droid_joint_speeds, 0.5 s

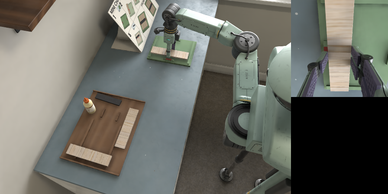R joints 89 103 -93 75 -75 90 -15, 613 -470 52, 3 2 -100, 1 -100 -2, 47. Torso joints 587. Base. Camera 383 414 1031, 23 -49 -84, -95 -30 -8

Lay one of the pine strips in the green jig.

[0.04, -0.03, -0.01, 0.07, -0.02, -0.05, 0.04, 0.64, 0.000, 0.000, 0.000, 0.000]
